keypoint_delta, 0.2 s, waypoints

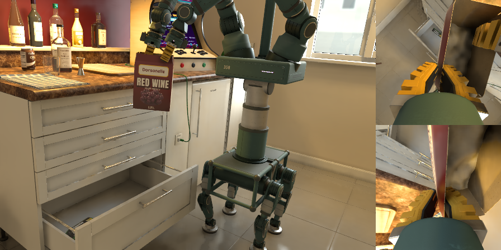R -178 98 1362, -28 95 -11, 12 -8 -99, 3. L -90 81 1271, -41 91 -2, -3 1 100, 1. Camera 936, 2 28 96, 100 -6 0

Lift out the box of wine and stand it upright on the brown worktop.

R485442496501500493501500502 L487442501494498491495498500
